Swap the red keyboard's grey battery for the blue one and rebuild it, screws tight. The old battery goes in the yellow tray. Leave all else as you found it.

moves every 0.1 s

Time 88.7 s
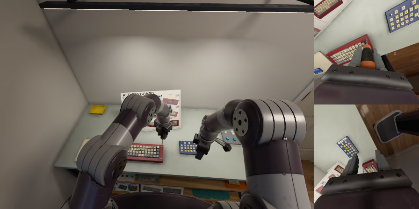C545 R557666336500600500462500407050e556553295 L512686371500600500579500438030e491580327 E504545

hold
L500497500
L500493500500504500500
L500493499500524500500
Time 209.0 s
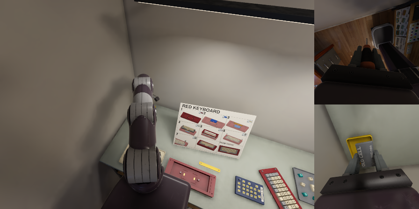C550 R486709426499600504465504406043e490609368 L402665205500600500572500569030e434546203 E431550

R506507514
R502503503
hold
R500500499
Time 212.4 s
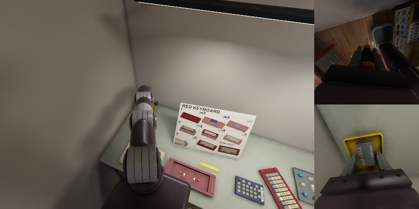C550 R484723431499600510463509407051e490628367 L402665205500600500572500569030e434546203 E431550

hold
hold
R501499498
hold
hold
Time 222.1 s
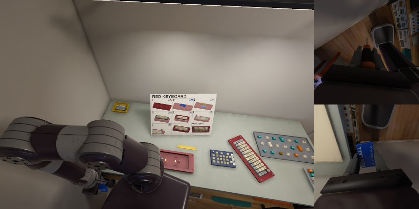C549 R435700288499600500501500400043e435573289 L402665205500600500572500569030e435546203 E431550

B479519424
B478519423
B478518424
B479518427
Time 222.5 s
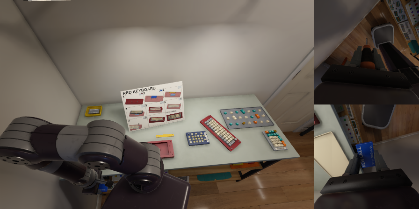C549 R435700289499600500501500400043e435573289 L402666205500600500572500569030e434546204 E431550

B481517431
B482515437
B484513445
B486511453
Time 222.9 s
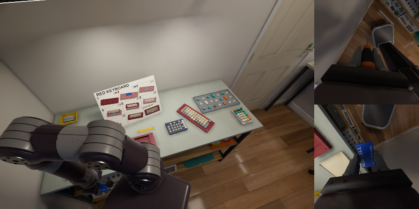C549 R435700289499600500501500400043e435573289 L402666205500600500572500569030e434546204 E431550

B489509463
B492506474
B496503485
B499501493
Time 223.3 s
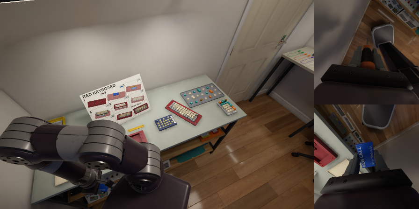C549 R435700289499600500501500400043e434573290 L402666206500600500572500569030e434546204 E431550

B499497492
B498493483
R502499502500500500500 B497489471
R503499502 B496485460
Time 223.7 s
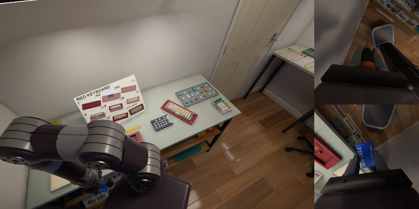C549 R435700289500600500501500400043e436573290 L403666206500600500572500569030e435546205 E431550

B495482451
B494479442
B493476435
B493474430
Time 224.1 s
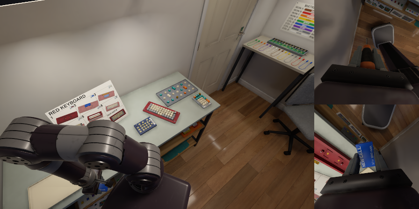C549 R435700289500600500501500400043e435573289 L402666206500600500572500569030e435546204 E431550

B492473426
B491472424
B491472423
B492472423
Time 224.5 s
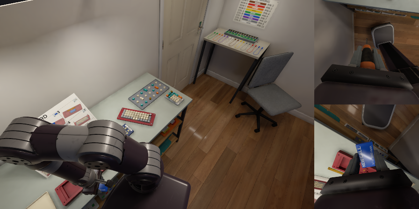C550 R435700288500600500501500400043e435573289 L402666205500600500572500569030e435546203 E431550

B492473425
B492475430
B493477436
B494479442
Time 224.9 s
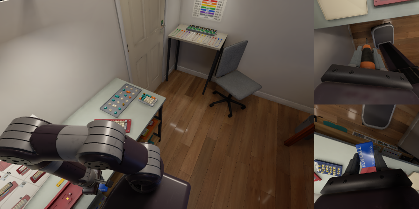C550 R435700288500600500501500400043e435573288 L402665205500600500572500569030e435546203 E431550

B495481450
B496485459
B497489469
B498493480
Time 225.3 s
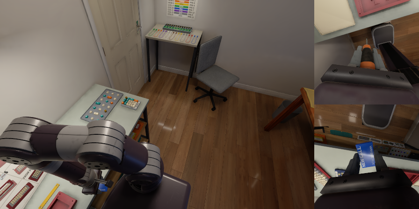C550 R435700288500600500501500400043e435573288 L402665205500600500572500569030e434546203 E431550

B499496491
hold
hold
hold
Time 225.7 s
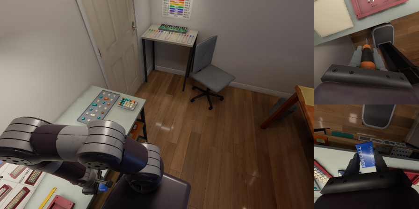C549 R435700289500600500501500400043e435573289 L402666205500600500572500569030e434546204 E431550

hold
hold
hold
E510501
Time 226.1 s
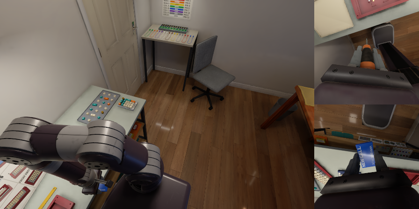C549 R435700288500600500501500400043e435573289 L402666205500600500572500569030e434546203 E431550

E531503
E560507
E590510
E617513
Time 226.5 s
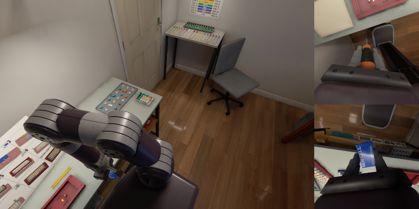C551 R448700303500600500480500402043e448573303 L398665229500600500585500552030e429546220 E444551

E639515
E654517
E661518
E659518
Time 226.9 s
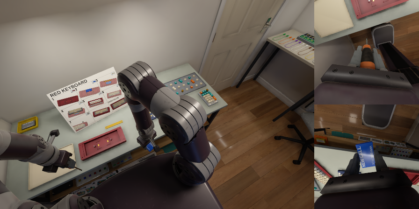C555 R500699326500600500425500434043e500572326 L416664296500600500600500491030e436545271 E480555

E649516
E632514
E608512
E578509
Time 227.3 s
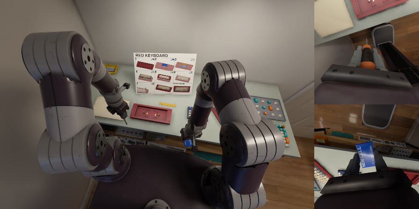C559 R552698315500600500401500488043e553571315 L466663339500600500577500436030e468544306 E515559

E545505
hold
hold
hold
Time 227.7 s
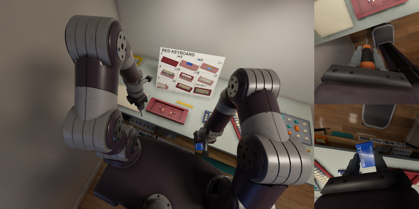C560 R564698307500600500400500503043e564571307 L482663344500600500566500425030e479544312 E524560

hold
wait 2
B500500501
B502499507
B505497514
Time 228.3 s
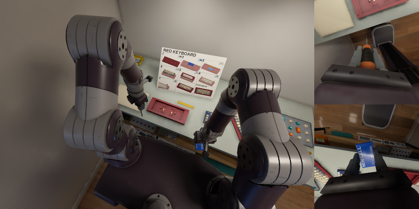C560 R564698307500600500400500504043e565571307 L483663344500600500566500424030e480544312 E524560

B506497515
hold
hold
hold
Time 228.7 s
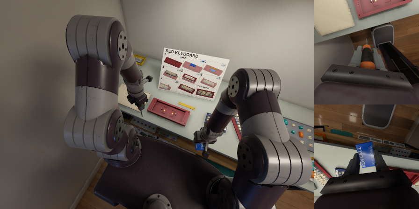C560 R564698307500600500400500504043e564571306 L482663344500600500566500424030e479544311 E524560

hold
hold
hold
hold
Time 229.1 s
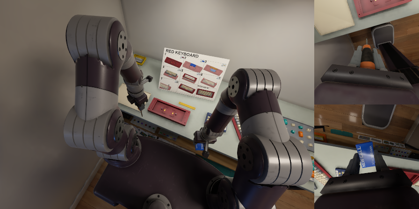C560 R564698307500600500400500504043e564571307 L483663344500600500566500424030e479544312 E524560

hold
hold
hold
R495500507500495500500
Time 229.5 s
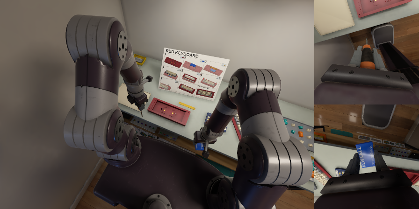C560 R564698308500600500400500503043e564571307 L483663344500600500566500424030e479544312 E524560

R489502517500490500500
R483504528500484500500
R478505537500479500500
R473506544501475500500
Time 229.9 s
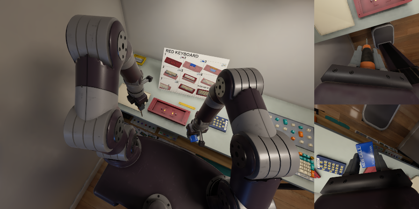C560 R555700322500600499403500476043e557573310 L483663344500600500566500424030e479544312 E524560

R471506547501473500500
R470506548501472501500
R470507548501472501500
R470507549501472500500
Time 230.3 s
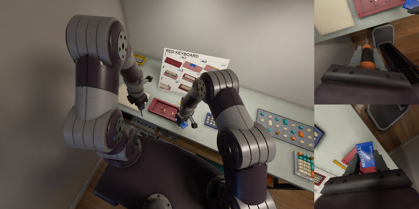C560 R541703343500600500422500437043e548581315 L483663344500600500566500424030e479544312 E524560

R470506549501472500500
R471506548501473501500
R472508545501474501500
R480515534501481501500
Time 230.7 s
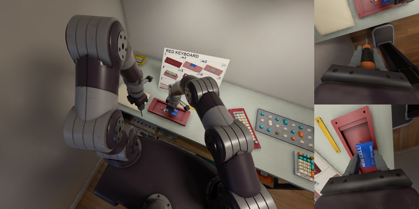C560 R528707363500600499453500412043e542594319 L483663344500600500566500424030e479544311 E524560

R488520521501488501500
R494516509501494500500
R499508502
R501503499
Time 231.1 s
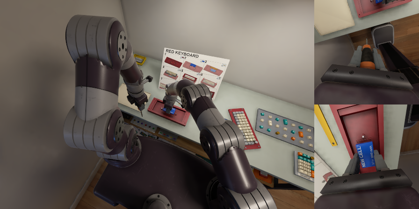C560 R526713367500600500460500409043e540605321 L483663344500600500566500424030e479544311 E524560

R501501499
hold
R501500499
hold
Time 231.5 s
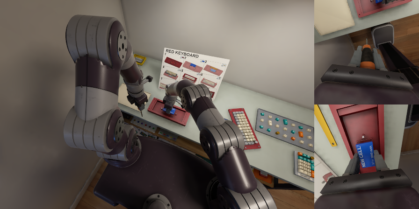C560 R526714367500600500459500409043e540606321 L483663344500600500566500424030e479544311 E524560

hold
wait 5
R501498498
hold
hold
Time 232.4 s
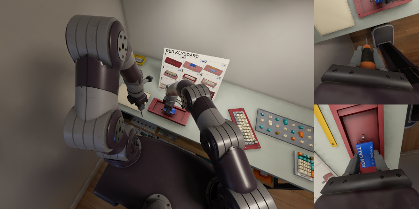C560 R526713367500600500459500409043e540605321 L483663344500600500566500424030e479544311 E524560

R501499499
hold
R501500499
R499506500
R498512501501500501500
R499512500
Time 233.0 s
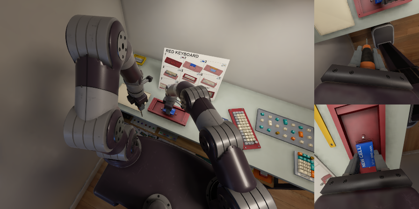C560 R525716367500600500459500409043e540609321 L483663344500600500566500424030e479544311 E524560

R500509499
R500508499
R500507499
R501505498
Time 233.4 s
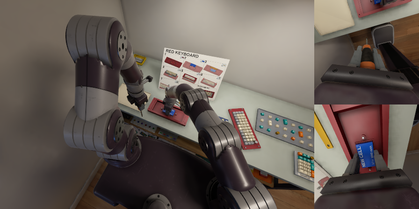C560 R525720368500600501459501409043e540612321 L483663344500600500566500424030e479544312 E524560

hold
R501505498
hold
hold
R501500498
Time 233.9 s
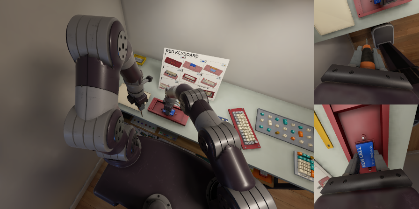C560 R525720368500600501459501409043e540612322 L483663344500600500566500424030e479544312 E524560

R501494498
R501488498
R500484498
R500486498
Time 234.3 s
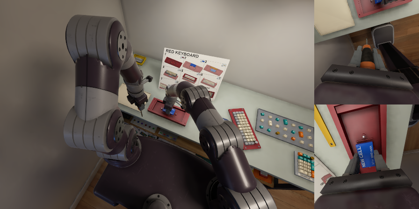C560 R525715367499600501459500409043e540608321 L483663344500600500566500424030e479544311 E524560

R500491498
R501495499
hold
R500498499
